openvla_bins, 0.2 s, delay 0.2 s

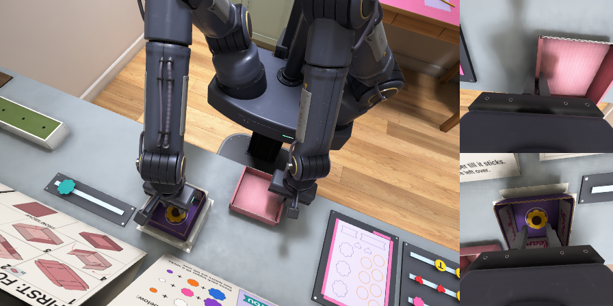R -143 136 689, -8 51 86, -92 -37 13, 36. L 152 137 767, -8 51 86, -93 -34 11, 6. Base. Camera 745, 9 -51 -86

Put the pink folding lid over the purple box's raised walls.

130 114 121 119 149 115 129 129 121 116 128 128 128 0 128 128 128
